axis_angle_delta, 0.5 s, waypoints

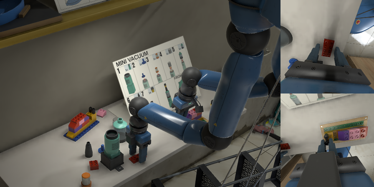R 399 -31 75, 17 -4 -99, -21 -98 0, 14. L 441 198 16, 0 0 -100, -97 25 0, 49. Base. Camera -319 1255 1132, 49 -68 -54, -80 -60 3

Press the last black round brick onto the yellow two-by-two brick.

right position: 0.1 0.0 -0.9; gripper: 0.6
left position: 0.0 0.0 -0.3; rotation: 0.34 -0.94 0.01 0.3
base: 0.0 0.1 0.0
